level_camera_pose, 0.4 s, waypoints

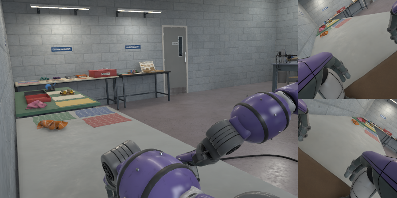R 85 390 655, -11 99 6, -54 -10 83, 46, tips 14 13 124, 21 74 125, 4 74 125, -12 75 121. L -81 390 578, 2 99 12, 35 10 -93, 45, tips 14 -14 124, 21 -74 125, 4 -74 125, -13 -75 122. Base. Camera 1257, -1 18 98, 100 5 0
R521598414489599506446490583046t500500500i500500500m500500500r500500500 L480597394502599512535510407045t500500500i500500500m500500500r500500500 B500500500

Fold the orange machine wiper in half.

R523586415490599504438490577045t500503501i500502500m500503500r500503500 L482586393501599511543510410044t501497501i500497500m500497500r500499500
